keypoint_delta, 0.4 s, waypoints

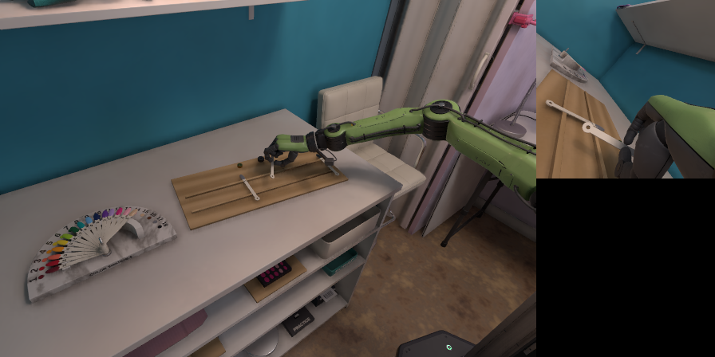R 36 604 812, -53 84 12, -84 -53 -4, 0, tips 18 35 107, 19 56 108, 7 43 71, -10 40 63. Base. Camera 659, 3 64 77, 100 -4 0

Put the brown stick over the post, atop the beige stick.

R460469457489476558496470571t500501499i500499499m500500500r500501501 B500500500
